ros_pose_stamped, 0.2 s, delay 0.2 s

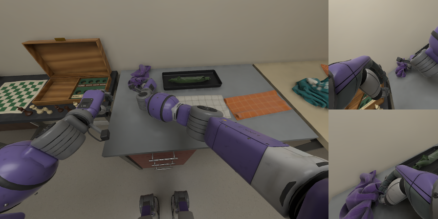R 702 76 818, 69 45 -57, 64 -74 18, 7, tips 15 36 125, 23 57 126, 6 59 125, -10 40 66. L 459 198 941, 53 0 -85, -85 7 -53, 17, tips 15 -31 124, 24 -62 125, 6 -63 125, -10 -40 66. Base. Head -5 55. Camera 160 -6 1296, 57 -5 -82, -9 -100 0
right_pose: {position: {x: 0.7025, y: 0.0757, z: 0.8177}, orientation: {x: -0.815, y: -0.349, z: -0.456, w: 0.083}}
right_gripper: {position: 0.0069}
right_thumb: {thumb_x: 0.0150, thumb_y: 0.0361, thumb_z: 0.1248}
right_index: {index_x: 0.0235, index_y: 0.0573, index_z: 0.1260}
right_middle: {middle_x: 0.0059, middle_y: 0.0586, middle_z: 0.1254}
right_ring: {ring_x: -0.0098, ring_y: 0.0398, ring_z: 0.0660}
left_pose: {position: {x: 0.4586, y: 0.1982, z: 0.9408}, orientation: {x: -0.657, y: 0.702, z: -0.187, w: 0.201}}
left_gripper: {position: 0.0165}
left_thumb: {thumb_x: 0.0150, thumb_y: -0.0310, thumb_z: 0.1240}
left_index: {index_x: 0.0239, index_y: -0.0621, index_z: 0.1250}
left_middle: {middle_x: 0.0060, middle_y: -0.0629, middle_z: 0.1248}
left_ring: {ring_x: -0.0098, ring_y: -0.0404, ring_z: 0.0656}
base: {forward: 0.0000, left: 0.0000, turn_left: 0.000}
head: {pan: -0.086, tilt: 0.958}

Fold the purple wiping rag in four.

right_pose: {position: {x: 0.7014, y: 0.0755, z: 0.8204}, orientation: {x: -0.814, y: -0.350, z: -0.456, w: 0.083}}
right_gripper: {position: 0.0000}
right_thumb: {thumb_x: 0.0150, thumb_y: 0.0460, thumb_z: 0.1249}
right_index: {index_x: 0.0237, index_y: 0.0461, index_z: 0.1244}
right_middle: {middle_x: 0.0059, middle_y: 0.0511, middle_z: 0.1255}
right_ring: {ring_x: -0.0098, ring_y: 0.0398, ring_z: 0.0661}
left_gripper: {position: 0.0169}
left_thumb: {thumb_x: 0.0154, thumb_y: -0.0302, thumb_z: 0.1242}
left_index: {index_x: 0.0239, index_y: -0.0620, index_z: 0.1250}
left_ring: {ring_x: -0.0098, ring_y: -0.0406, ring_z: 0.0652}
base: {forward: 0.0000, left: -0.0002, turn_left: 0.000}
